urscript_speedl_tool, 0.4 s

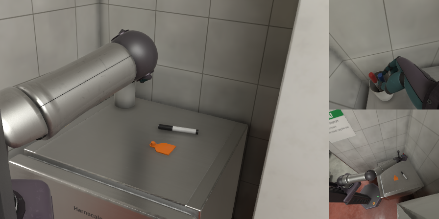R -107 418 1195, -54 65 53, 70 0 72, 11, tips 16 29 124, 15 64 126, 7 45 62, -10 43 56, -22 42 51. Camera 543, 2 42 91, 100 -6 0

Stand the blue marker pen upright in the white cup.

speedl(in_tool([0.020, -0.013, -0.087, 0.00, 0.00, 0.00]), a=5)
rq_move(172)
set_thumb([0.000, -0.031, 0.001])
set_index([0.000, 0.029, 0.000])
set_middle([0.000, -0.002, 0.022])
set_ring([0.001, -0.005, 0.017])
set_little([0.000, -0.005, 0.012])
